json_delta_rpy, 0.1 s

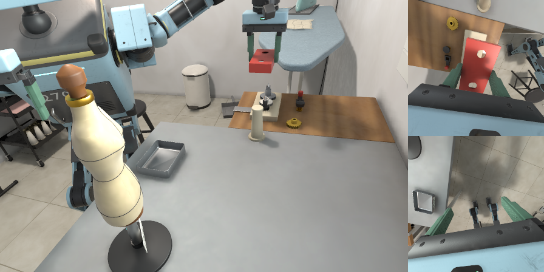R 499 4 192, 0 0 -100, 0 -100 0, 110. L 320 596 165, -1 -1 -100, -52 -86 1, 59. Base. Camera 1005 303 410, -82 12 -56, 20 97 -10

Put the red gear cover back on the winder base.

{"left": {"grip": 0.49}, "base": {"forward": 3.2, "left": -4.4, "turn_left": 0.4}}
